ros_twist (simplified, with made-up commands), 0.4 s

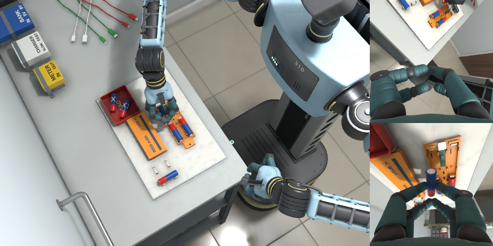R 455 -133 74, 9 40 -91, -98 21 0, 9, tips 19 -12 129, 19 13 130, -19 6 128, -19 -3 127. L 341 167 137, -1 -66 -76, -62 -59 52, 0, tips 1 -1 132, 19 -13 106, -19 -12 106, -19 12 105. Base. Camera 683 388 1340, -20 -34 -92, -85 52 -1

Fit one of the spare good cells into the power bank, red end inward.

right_twist: {linear: {x: -0.015, y: -0.016, z: -0.041}, angular: {x: 0.00, y: 0.00, z: 0.17}}
right_gripper: {position: 0.000}
right_thumb: {thumb_x: 0.000, thumb_y: 0.000, thumb_z: 0.000}
right_index: {index_x: 0.000, index_y: 0.000, index_z: 0.000}
right_middle: {middle_x: 0.000, middle_y: 0.000, middle_z: 0.000}
right_ring: {ring_x: 0.000, ring_y: 0.000, ring_z: 0.000}
left_twist: {linear: {x: 0.000, y: 0.000, z: 0.000}, angular: {x: 0.00, y: 0.00, z: 0.00}}
left_gripper: {position: 0.000}
left_thumb: {thumb_x: 0.000, thumb_y: 0.000, thumb_z: 0.000}
left_index: {index_x: 0.000, index_y: 0.000, index_z: 0.000}
left_middle: {middle_x: 0.000, middle_y: 0.000, middle_z: 0.000}
left_ring: {ring_x: 0.000, ring_y: 0.000, ring_z: 0.000}
cmd_vel: {linear: {x: 0.000, y: 0.000}, angular: {z: 0.000}}
